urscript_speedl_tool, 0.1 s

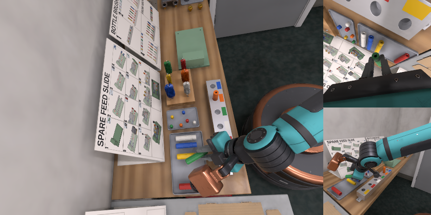R 24 640 132, -63 76 13, 44 49 -76, 19. Camera 731, -16 89 44, 98 18 0

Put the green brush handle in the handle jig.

speedl(in_tool([0.120, -0.053, -0.041, 0.13, 0.27, -1.35]), a=5)
rq_move(255)
